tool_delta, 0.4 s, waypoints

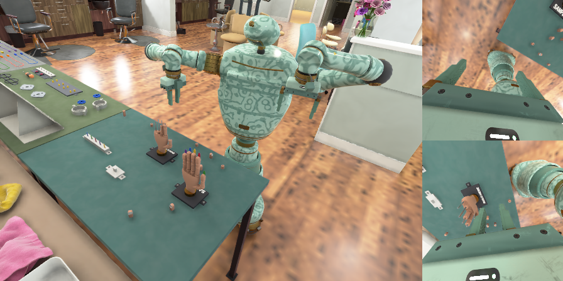R -137 503 1002, 0 100 -1, 69 0 72, 29. L 349 406 792, 1 100 0, -93 1 37, 110. Base. Camera 749, 4 58 81, 100 -7 0

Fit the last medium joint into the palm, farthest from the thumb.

R471488522500500503503 L500500500 B500500500
